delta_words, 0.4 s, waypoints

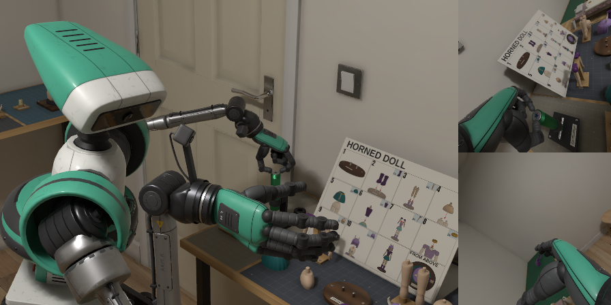R 119 461 840, 97 3 26, 26 5 -97, 96, tips 15 -12 123, 21 106 124, 4 106 125, -13 107 122, -28 104 102. L 134 842 1731, 6 100 1, -100 6 5, 11, tips 17 -29 106, 18 -64 108, 7 -45 64, -10 -42 57, -22 -41 52. Base. Camera 1003, 0 41 91, 100 0 0

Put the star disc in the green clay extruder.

R right 0 L right 0 open 5t500503500i500497500m500501504r500501504l500500502 B500500500
